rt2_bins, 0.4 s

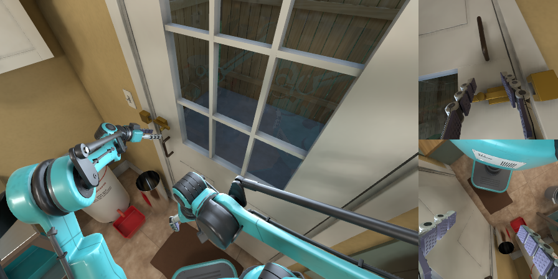R 257 -3 1146, 0 0 -100, 0 100 0, 116. L 737 158 1144, 54 -54 -64, 70 71 0, 52. Camera 53 -13 1791, 67 -12 -73, -17 -98 0

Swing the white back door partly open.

0 128 129 126 128 128 128 0 129 128 127 128 128 128 140
